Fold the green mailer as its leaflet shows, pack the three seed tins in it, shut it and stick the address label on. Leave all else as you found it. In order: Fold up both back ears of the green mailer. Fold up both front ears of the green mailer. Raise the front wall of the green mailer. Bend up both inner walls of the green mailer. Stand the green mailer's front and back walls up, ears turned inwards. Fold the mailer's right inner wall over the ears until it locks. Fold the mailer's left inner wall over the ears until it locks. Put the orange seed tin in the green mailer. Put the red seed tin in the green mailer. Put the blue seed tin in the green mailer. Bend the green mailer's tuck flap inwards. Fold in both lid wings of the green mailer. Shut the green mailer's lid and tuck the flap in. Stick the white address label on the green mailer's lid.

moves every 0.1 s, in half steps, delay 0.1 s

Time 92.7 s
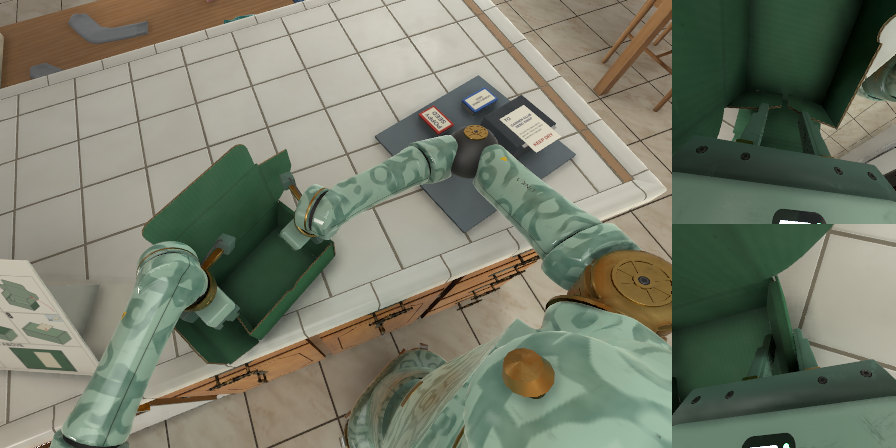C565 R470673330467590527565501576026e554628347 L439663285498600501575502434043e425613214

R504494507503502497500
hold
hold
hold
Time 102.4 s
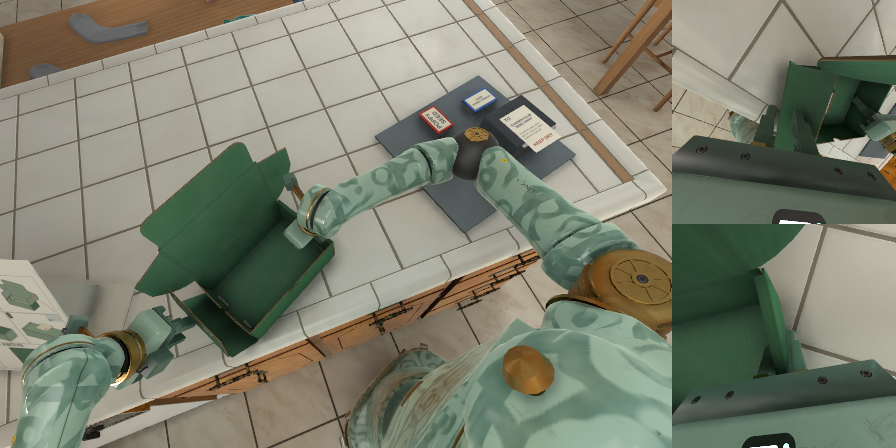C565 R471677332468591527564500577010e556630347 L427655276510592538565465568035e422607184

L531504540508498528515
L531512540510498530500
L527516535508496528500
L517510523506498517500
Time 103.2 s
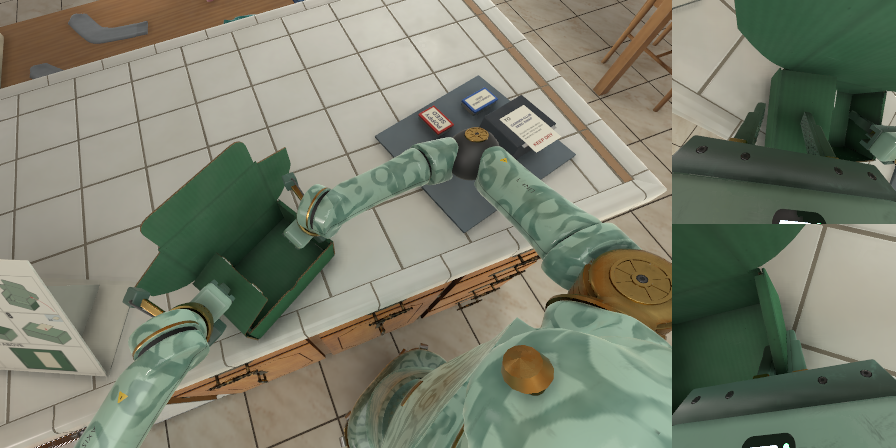C565 R471677332468591527564500577010e556630347 L435657287484588545570478568051e422607194

L504512507499500501506
L510522516497500503508
L511526517494498503500
L510528516494498503493
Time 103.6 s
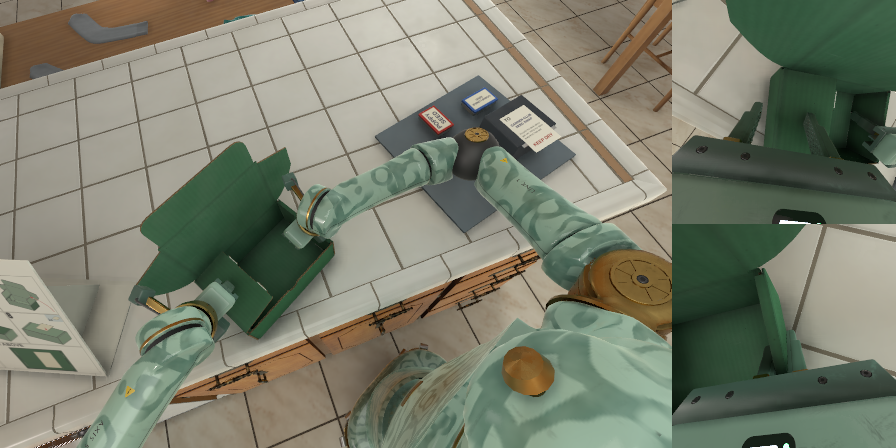C565 R471677332469591526564500576010e556630347 L436659288483588544570480568059e422608196

L507530513494496506500
L503534506491494508492
L499536501489494511500
L497536500486492511495
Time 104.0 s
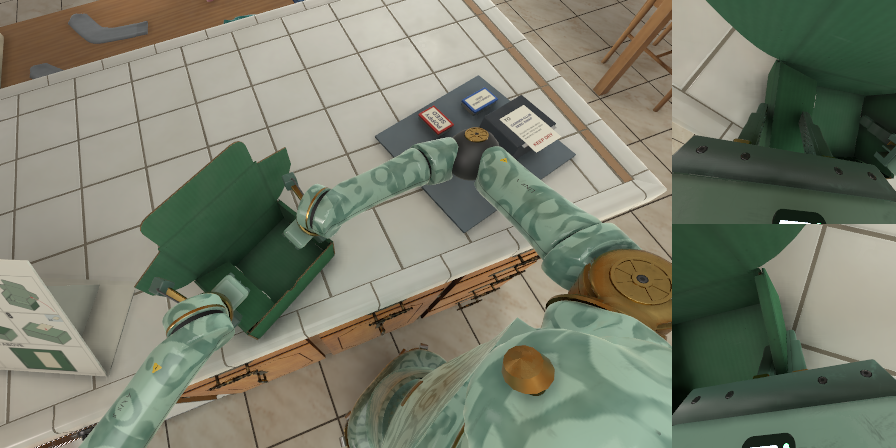C565 R471677332469591526564500576010e555630347 L438666291477590538569488572045e423610205

L496536499486492511500
L496536499489494508500
L494524494494496506500
L493508490497498503492
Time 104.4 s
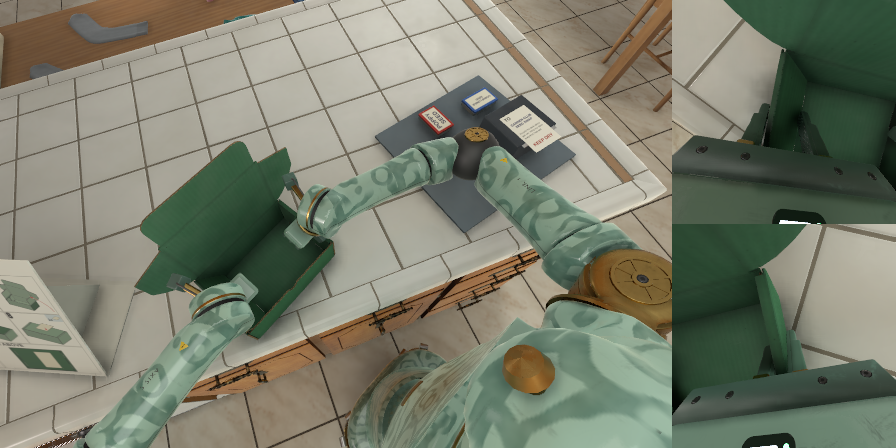C565 R471677332468591527564500576010e555630347 L437673291469591528565499576040e424611210

L492502489
L490502490500500500492
L492500491
L490496490500500500474
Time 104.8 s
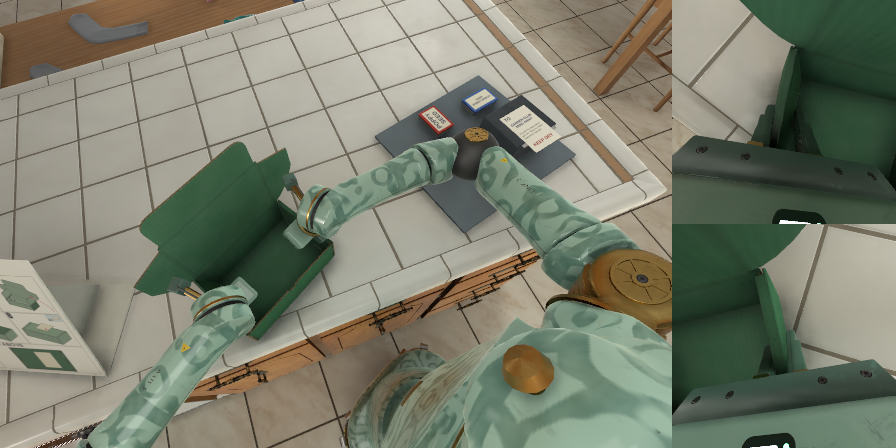C565 R471677331468591526564500577010e555630347 L435675289468591527565500576026e424611209

L493492493
L500488497
hold
hold
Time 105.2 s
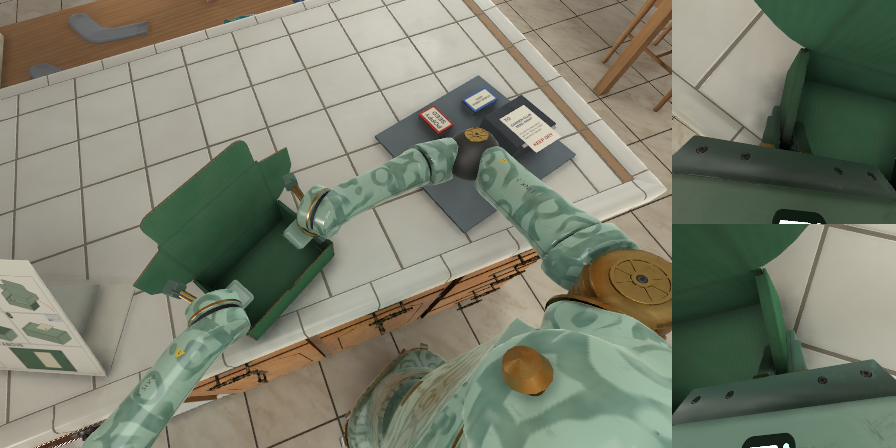C565 R471677331468591526564501577010e556630347 L434674288468591527565500576010e424611208

hold
hold
hold
hold
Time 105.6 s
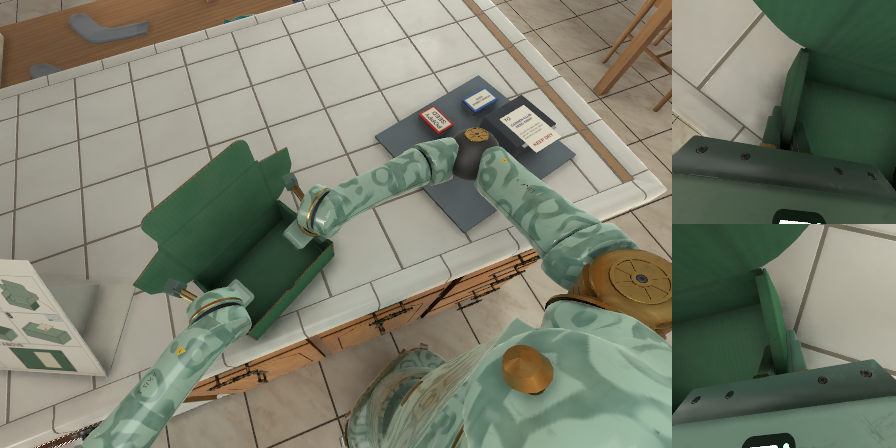C565 R471677331468591526564501577010e556630347 L434674288467591526565502576009e424610208

L500502500503500497504
L501508501
L501512501
L501516499
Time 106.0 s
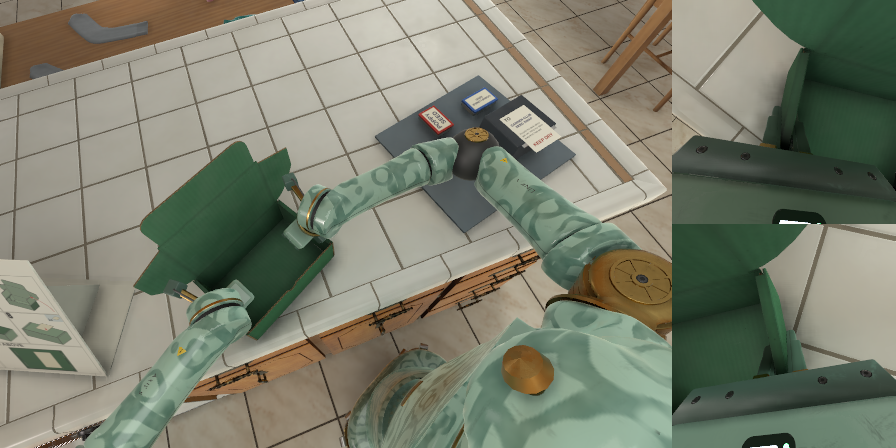C565 R471677332468591527564500576010e555630347 L434675288468591527565501576009e424612208

L501520499
L501526499
L501530499
L501532499
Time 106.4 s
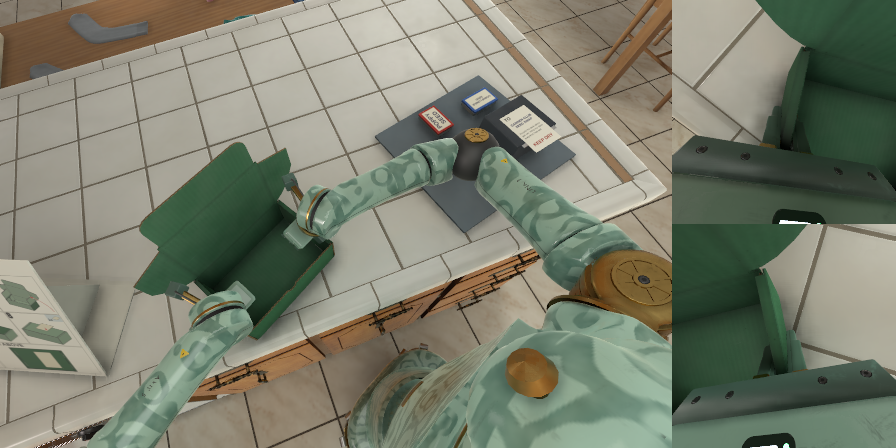C565 R471677331468591527565500576010e555630347 L434676288467590527565501576009e424612208

L501532499
L501534499500500497500
L500534500
hold
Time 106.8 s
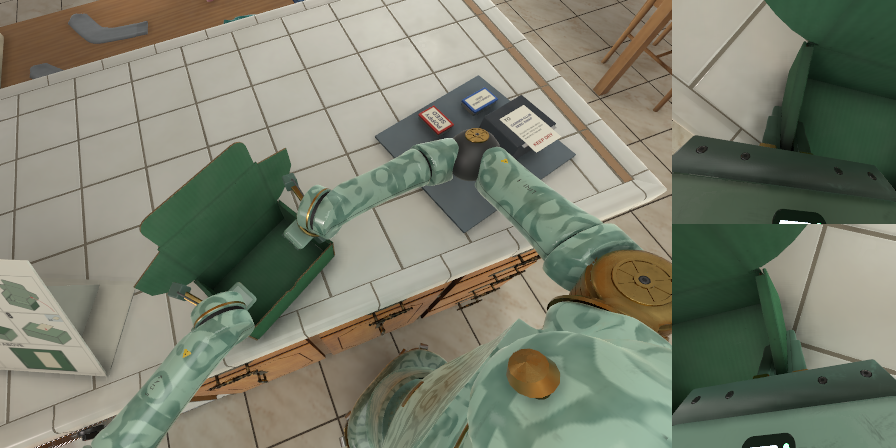C565 R471677331468591527565500576010e555630346 L434678288467591527565501576009e424613208

hold
L500528500
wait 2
R500502503 L500518500
R499500504 L500510500501500501507
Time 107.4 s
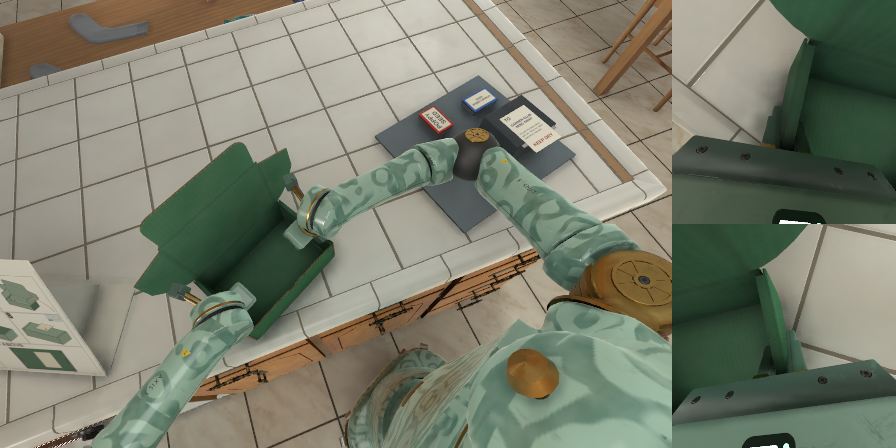C565 R471677331468591527565500576010e555630347 L434678287468591527565500576009e424614208

R496496504501500501500 L500500500
R496494504 L500492500
R499496504 L501492501
R504498501 L504494501
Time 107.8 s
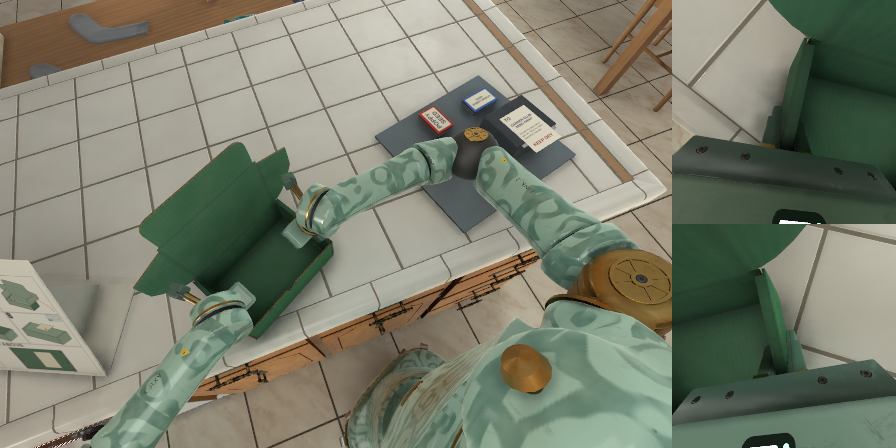C565 R471676332467591527564500577010e556630347 L434678288468591526564501576010e424613208

R516492501500504500500 L511490506501504499500
R527486504500508500500 L520482511501506499500
R534482506500508500500 L524480513500508500500
R535482507501506499500 L527480513501508499500
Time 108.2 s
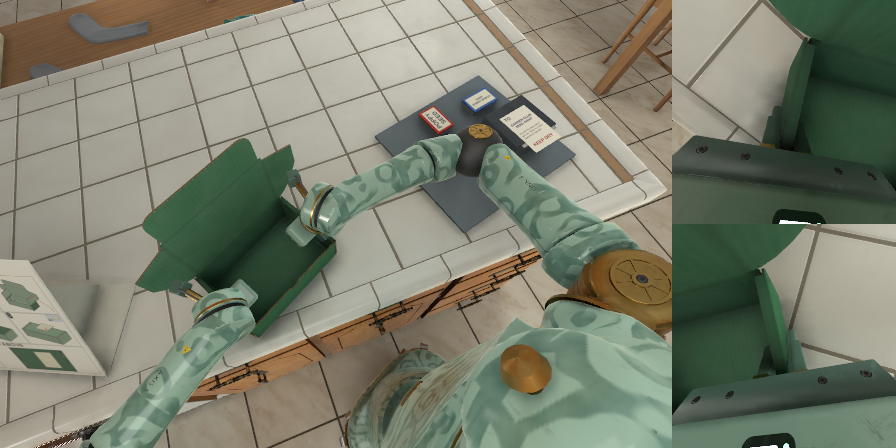C565 R473675333468591528566501575010e558629348 L436676289468591527566501575010e424612210

R534482506501506499500 L527480513501506499500
R530484504500506500500 L523482511503506500500
R520490503499506499500 L514488509
L506494503501504499500
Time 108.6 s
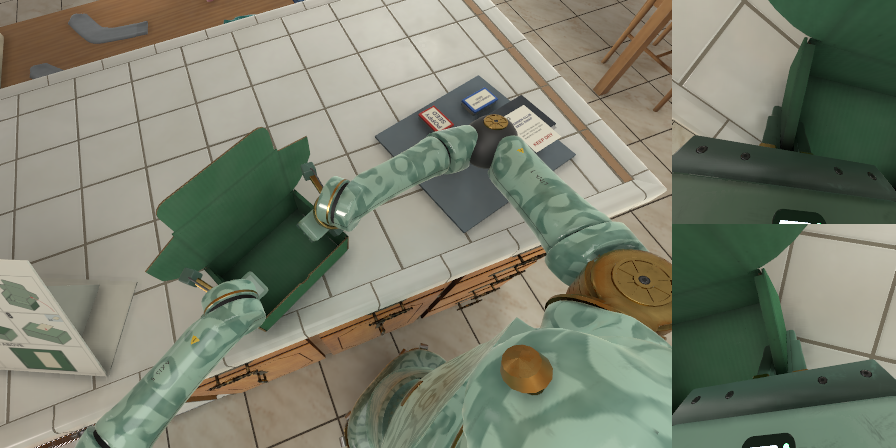C565 R481671334469590530570501572010e563625351 L442672292469591529570501572009e425610213

hold
hold
B500500499
B500500490
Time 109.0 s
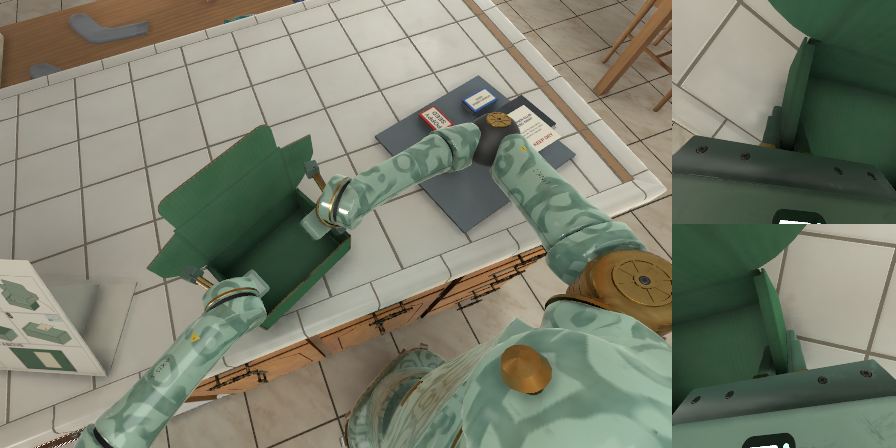C565 R481670334470591529570500571010e563625351 L442671292470591529570501571009e425609214

B500500476
R501500501500500500500 B500500467
B500500471
B500500485
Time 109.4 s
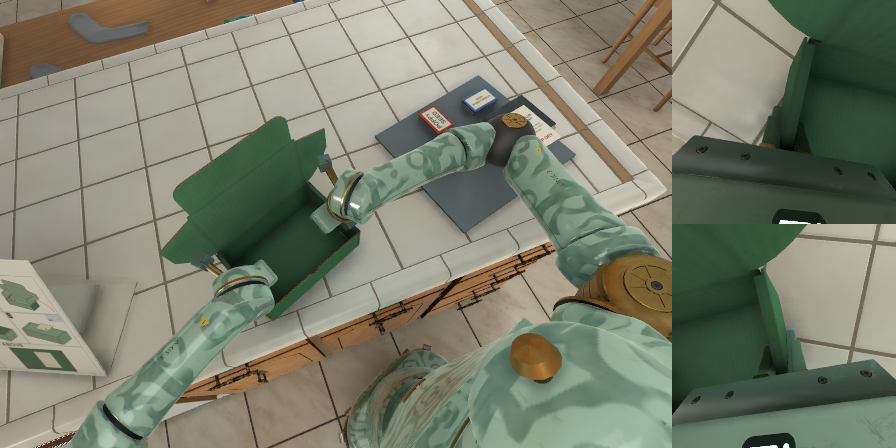C565 R490670339472591532575501566010e574625349 L447671301472591531575501566009e425609224

R500500497
hold
hold
hold
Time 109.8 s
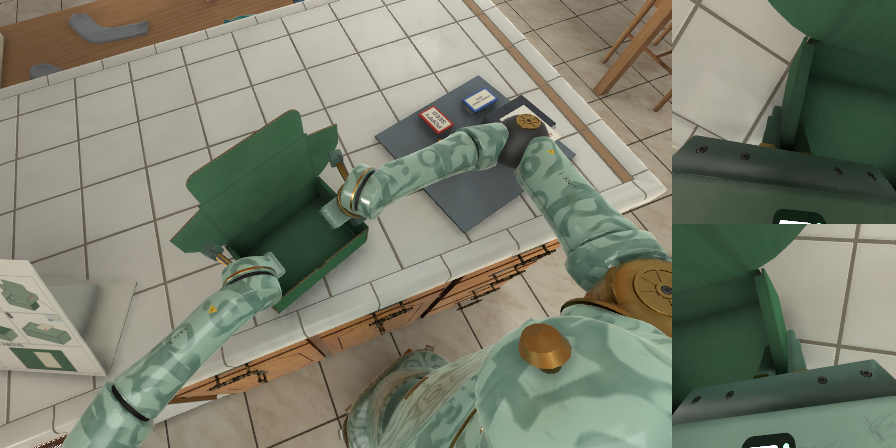C565 R492670340472591532576500565010e575625349 L448671302472591531576501565009e425610225

hold
hold
R507512495 L503512497
R511524493 L507524495
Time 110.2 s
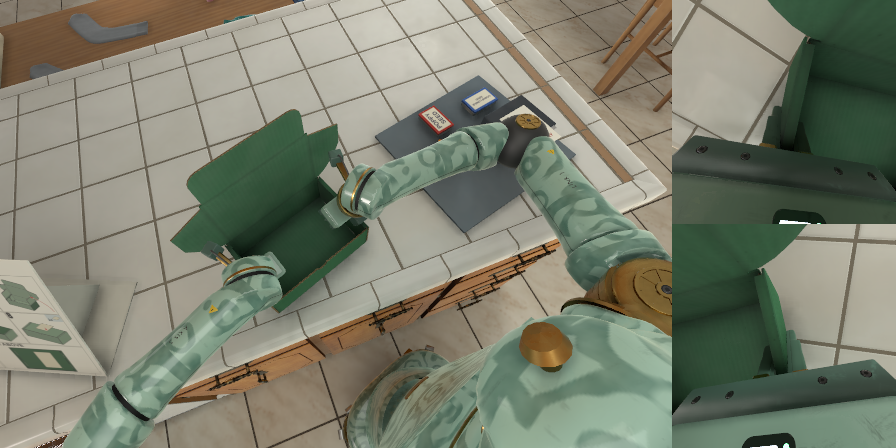C565 R492670340472591532576500565010e575625349 L448671302472591531576501565009e425610225

R508526496 L504526495503500500500
R504522498500500500510 L500520497503500500510
R503510500500500500509 L498510499503500500509
R503496500500500500511 L501496498500500500513
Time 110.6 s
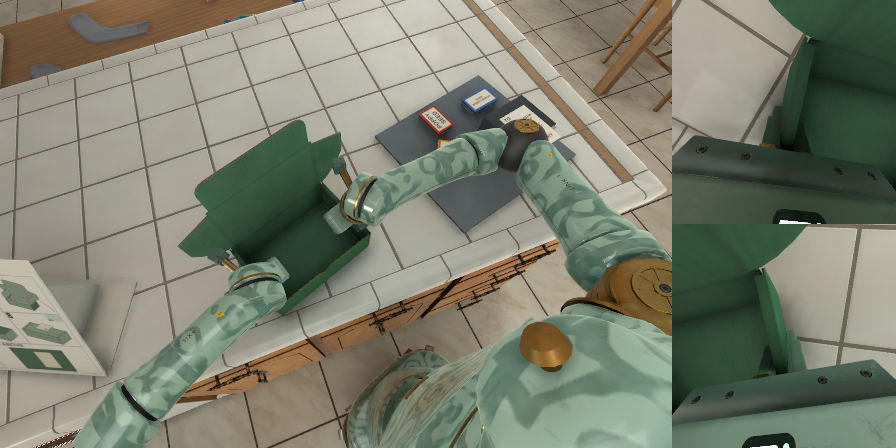C565 R493676339473591532576500565019e576628349 L449677301473591532577500564019e425613225

R501490498 L501490498500500500500
R501482498500500500519 L503486497
R498438499 L512460486
R504396501498502499515 L519430474
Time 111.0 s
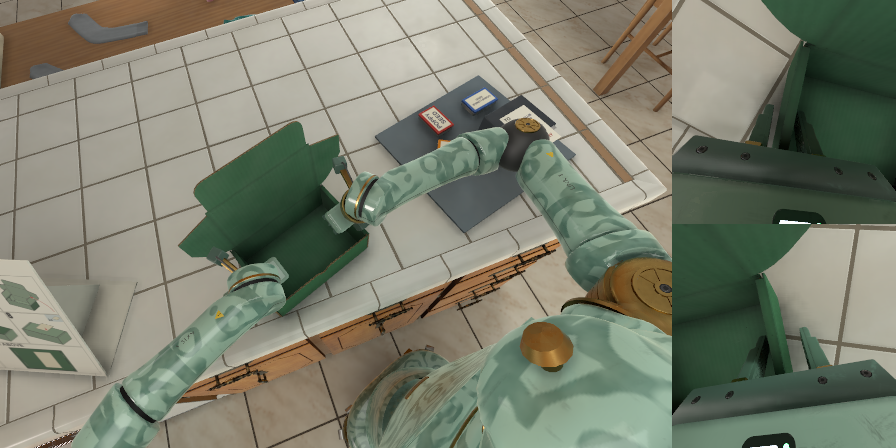C565 R493672339473591532576500565049e576624350 L449674301473591532576500564030e424610224

R540394508493510499500 L518416466498500499500
R577418518487520500505 L509416461497500495504
R606456529483528499500 L486428457494502485500
R621484537480532496505 L462442455491502477508
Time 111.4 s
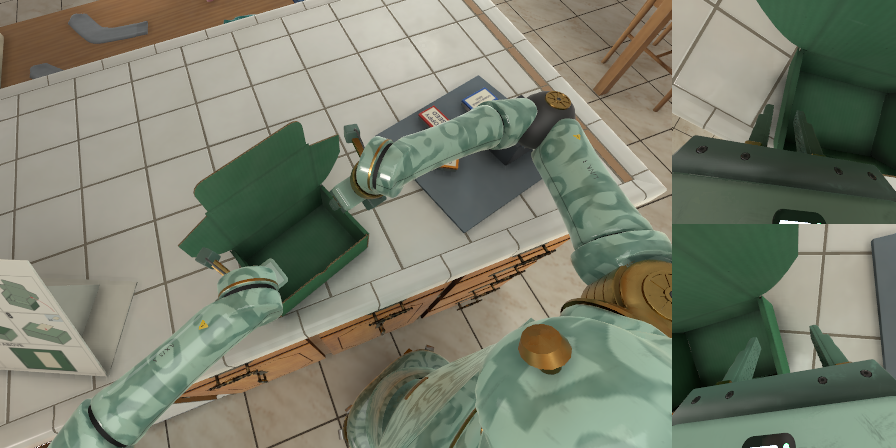C565 R504652342476592529582504557069e589611352 L452656294476592532577498564030e422600215

R624496542477538496500 L442452454489504473500
R625498550475542495505 L435460453489504470512
R622502561475546492500 L434462455487504468500
R615506568475550489504 L432462456487504468503
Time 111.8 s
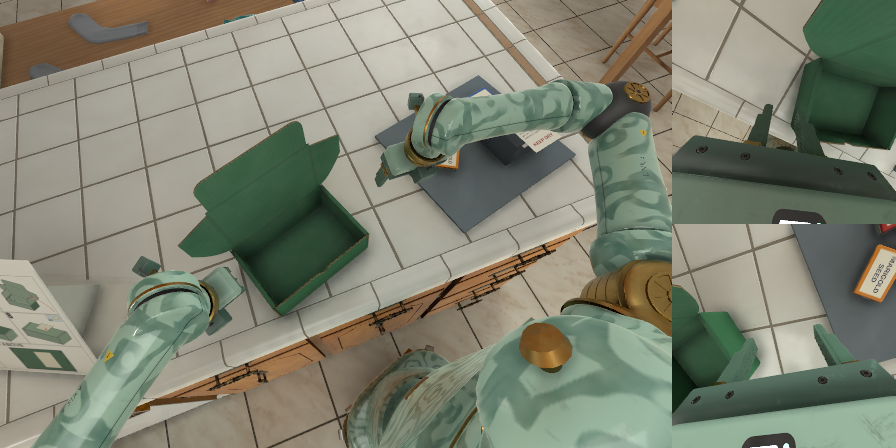C565 R528651351484597520594509534079e608610350 L441648285494596526577487563042e420599202

R610510577476554488500 L431462455489504470500
R602518581476554488500 L437466457489504473500
R581548571479544490500 L462478473491502482500
R559574560488530493500 L486492491
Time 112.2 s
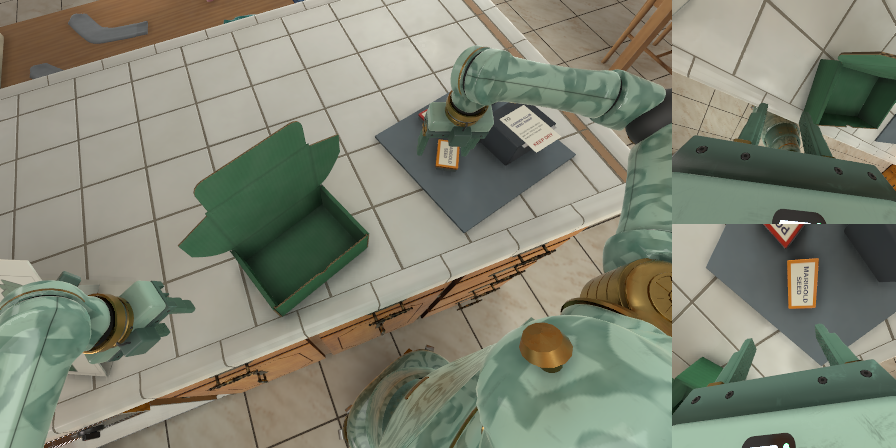C565 R553655369497600504599503490083e624610344 L426639274519597518574474562045e420598194

R534556537494516495500
hold
R503502500
hold
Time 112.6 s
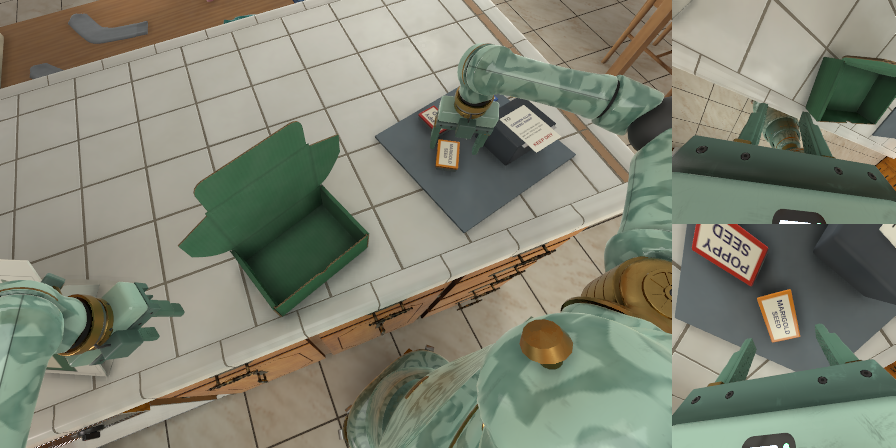C565 R559664376500600499598500480083e625612344 L425639274520597517574474562045e420598194

R501504498501500498493
R496520492
R493538484500498500496
R494542485
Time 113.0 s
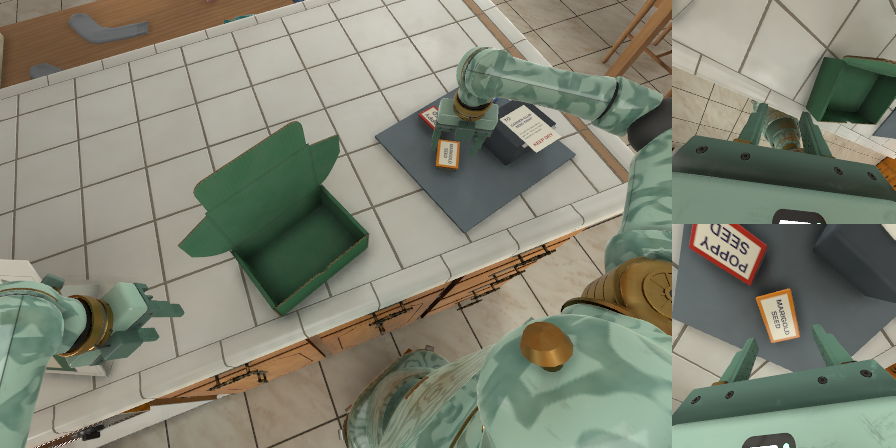C565 R559666375501600500598499480076e625613344 L425639274520597517574474562045e420598194

R496538492
R498534496
R500528497502500501468
R501516498
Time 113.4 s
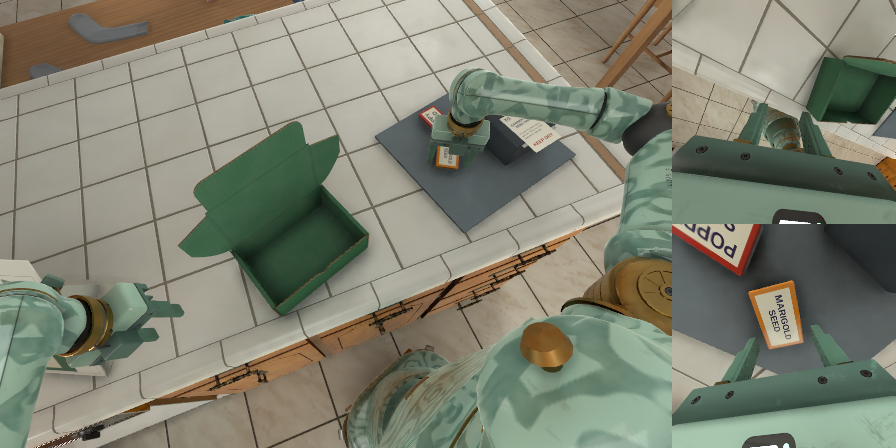C565 R557675373500600500598500481072e624615344 L425639274520597517574474562045e420598194

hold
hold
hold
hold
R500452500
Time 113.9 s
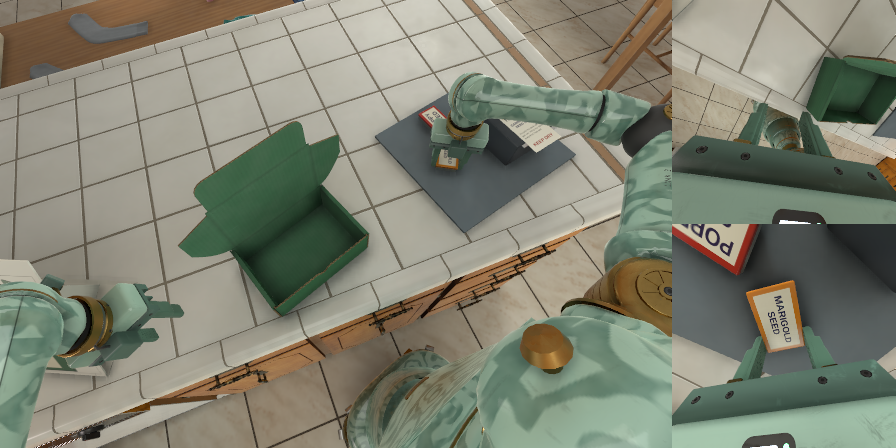C565 R557676373500600500598500481051e625616344 L425639274520597517574474562045e420598194

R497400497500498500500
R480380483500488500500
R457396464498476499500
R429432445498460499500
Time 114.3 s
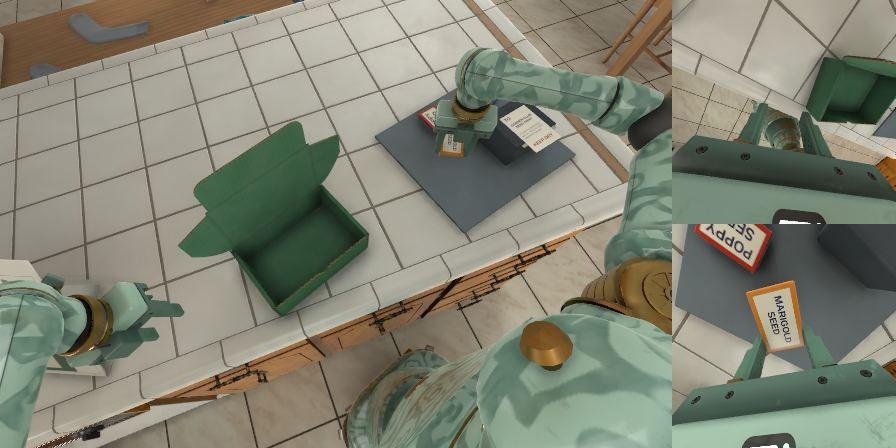C565 R556660371500600501599501485051e624611344 L425639274520597517574474562045e420598194

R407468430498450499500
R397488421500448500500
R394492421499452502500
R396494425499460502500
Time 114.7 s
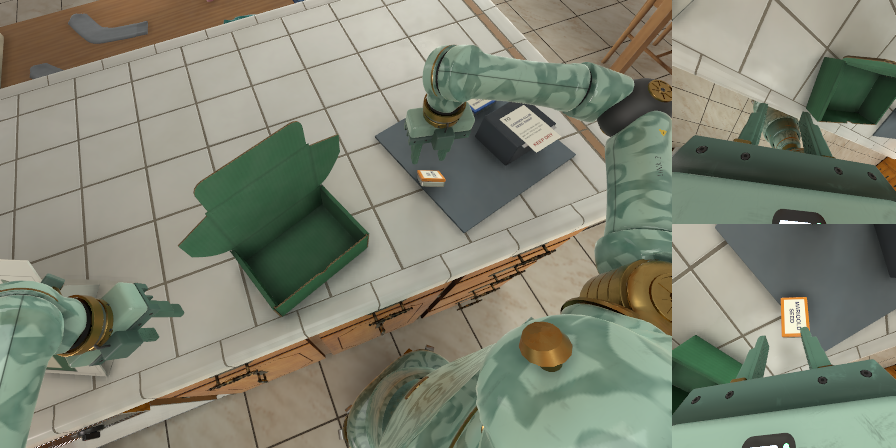C565 R534651355501600500597499523040e603607351 L425639274520597516574474562045e420598194

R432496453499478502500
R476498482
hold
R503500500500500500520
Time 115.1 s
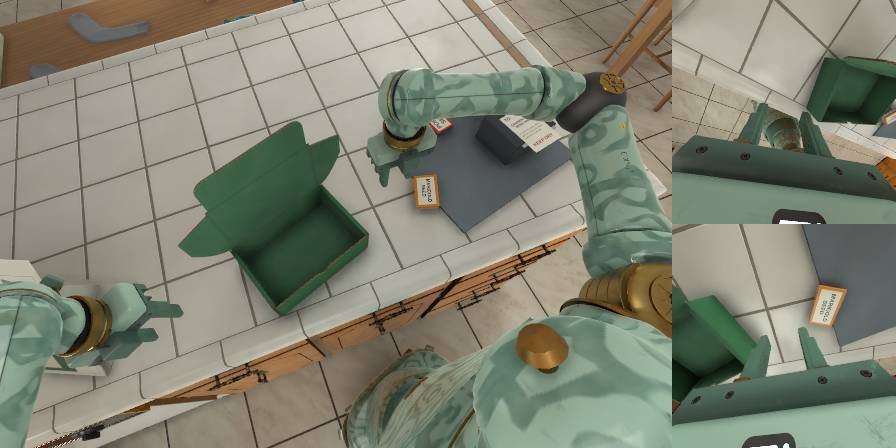C565 R522650347501600500593499537040e595606352 L425639274520597517574474562045e420598194

R520510501504512495500
R547528506509532492519
R568542510513544490500
R570548510513544490500
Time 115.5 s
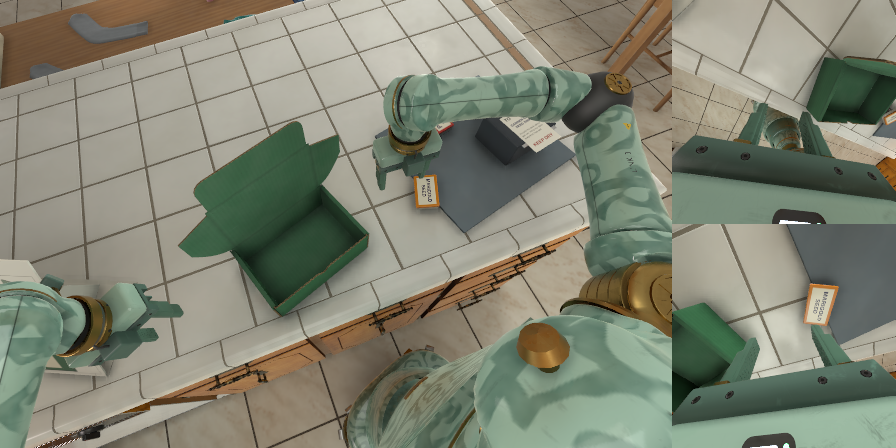C565 R527653347504600503597496526076e598606352 L425639274520597517574474562045e420598194

R560556509511532491500
R548564509505518494500
R535564508503508497500
R522556508501504498494
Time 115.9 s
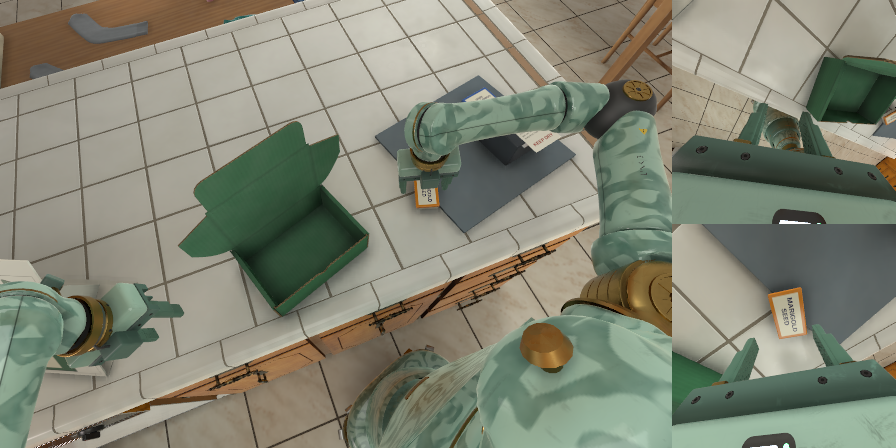C565 R540666350511599509599489501076e607610350 L425639274520597517574474562045e420598194

R513548506
R507540504500500500466
R506526502
R504514501
